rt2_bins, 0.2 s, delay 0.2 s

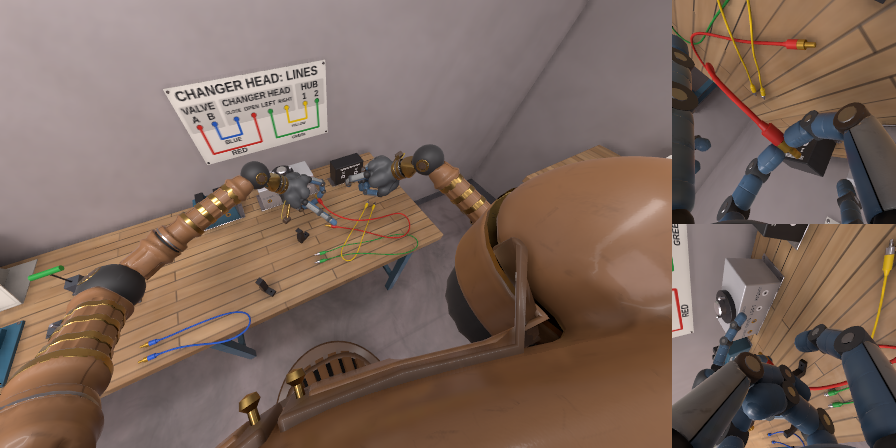R 610 -365 217, 60 40 -69, -80 31 -52, 0, tips 0 22 144, 30 0 179, 0 -23 108, -30 0 179. L 661 -234 151, 3 -69 -72, -2 72 -69, 7, tips 0 14 162, 127 0 172, -1 -13 161, -116 0 177. Base. Camera 102 -35 808, 52 -25 -81, -44 -90 0

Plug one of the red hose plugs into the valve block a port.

0 122 152 126 144 123 124 255 128 128 127 128 128 128 128 128 128 128 128 128 128 128 128 128 128 128 255 128 128 128 128 128 128 128 128 128 128 128 128 128 128 128
